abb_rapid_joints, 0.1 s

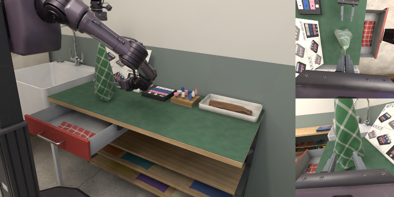R joints 41 44 -71 70 -39 52 19, 475 -89 957, -1 98 -20, 100 1 0, 46. L joints 129 15 -117 96 -71 35 79, 475 43 1217, 0 0 -100, -100 0 0, 2. Torso joints 876. Base. Camera -479 -1009 1404, 75 54 -38, 59 -80 2
T_ROB_R: MoveAbsJ [40.6,44.2,-71.4,69.7,-39.1,52.1,18.7], vmax, fine, tool0;
T_ROB_R: g_MoveTo 45.5;
T_ROB_L: MoveAbsJ [128.9,15.0,-116.7,96.4,-70.5,35.4,78.9], vmax, fine, tool0;
T_ROB_L: g_MoveTo 1.9;
Set_torso [875.7];
Set_base [0.0,0.0,0.0];

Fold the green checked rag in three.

T_ROB_L: g_MoveTo 0.0;
